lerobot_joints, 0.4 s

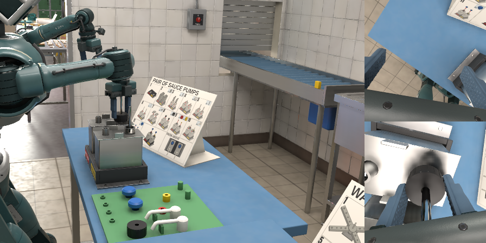R joints 97 -8 -97 73 -81 85 144, 424 124 188, 0 0 -100, 90 43 0, 50. L joints 115 84 -88 115 -84 107 -124, 367 413 317, 15 6 -99, 43 -90 1, 107. Torso joints 427. Base. Camera 97 -1418 623, 33 90 -28, 94 -34 4
{"right_j1.pos": 97.3, "right_j2.pos": -7.8, "right_j3.pos": -96.5, "right_j4.pos": 72.6, "right_j5.pos": -80.5, "right_j6.pos": 85.1, "right_j7.pos": 144.0, "right_grip.pos": 46, "left_j1.pos": 114.7, "left_j2.pos": 84.5, "left_j3.pos": -88.4, "left_j4.pos": 115.3, "left_j5.pos": -84.3, "left_j6.pos": 106.9, "left_j7.pos": -123.8, "left_grip.pos": 98, "t1.pos": 426.8, "forward.pos": 0.0, "left.pos": 0.0, "turn_left.pos": 0.0}

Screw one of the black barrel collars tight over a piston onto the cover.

{"right_j1.pos": 97.8, "right_j2.pos": -7.7, "right_j3.pos": -97.4, "right_j4.pos": 72.9, "right_j5.pos": -79.9, "right_j6.pos": 84.1, "right_j7.pos": 163.0, "right_grip.pos": 55, "left_j1.pos": 114.7, "left_j2.pos": 84.5, "left_j3.pos": -88.4, "left_j4.pos": 115.3, "left_j5.pos": -84.3, "left_j6.pos": 106.9, "left_j7.pos": -123.8, "left_grip.pos": 98, "t1.pos": 426.7, "forward.pos": 0.0, "left.pos": 0.2, "turn_left.pos": 0.0}
